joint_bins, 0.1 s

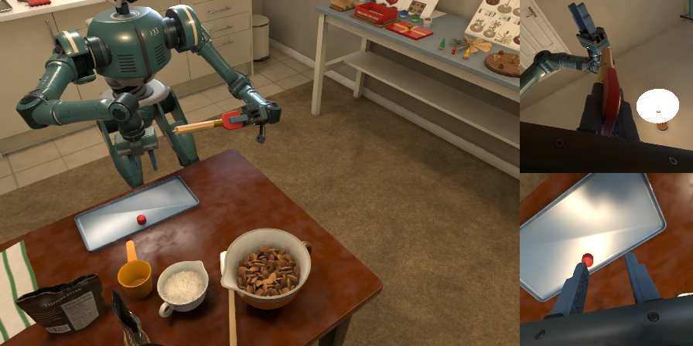R joints 85 38 -75 81 -95 97 -116, 548 -208 169, 4 7 -100, 38 92 8, 42. L joints 31 26 -21 78 -43 67 56, 532 106 202, 14 -95 29, 76 29 59, 10. Torso joints 323. Base. Camera 1492 -476 922, -62 45 -65, 60 80 -1

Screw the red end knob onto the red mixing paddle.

126 126 124 112 125 125 99 98 130 133 120 129 137 124 163 0 128 128 128 128
